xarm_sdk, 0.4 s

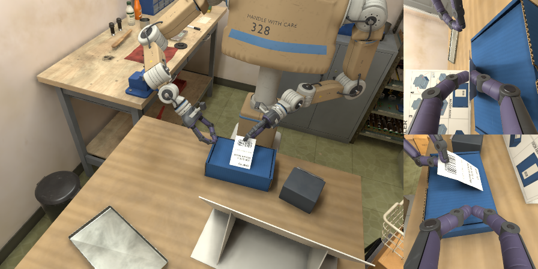R 389 -130 140, 9 78 -61, 99 -12 0, 0, tips 0 -6 145, 0 8 146. L 340 -15 141, 73 -54 -42, -50 -2 -86, 0, tips 0 5 145, 0 -7 146. Base. Camera 1150 59 887, -70 -22 -68, -33 94 4
right.set_servo_cartesian([388.7, -130.1, 140.3, 179.9, -52.1, 83.4])
right.set_gripper_position(0)
right.move_thumb(0.0, -5.9, 145.1)
right.move_index(0.0, 7.5, 146.0)
left.set_servo_cartesian([339.6, -14.7, 140.9, -115.7, -16.3, -118.4])
left.set_gripper_position(0)
left.move_thumb(0.0, 4.6, 145.3)
left.move_index(0.0, -7.4, 146.0)
base.move(0.0, 0.0, 0.0)

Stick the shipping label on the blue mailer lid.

right.set_servo_cartesian([408.8, -65.8, 120.1, 179.6, -52.1, 88.1])
right.move_thumb(0.0, -3.9, 143.8)
right.move_index(0.0, 3.5, 144.8)
left.set_servo_cartesian([331.9, -13.8, 110.7, -120.3, -19.1, -117.0])
left.move_thumb(0.0, -3.0, 140.8)
left.move_index(0.0, 6.7, 139.3)
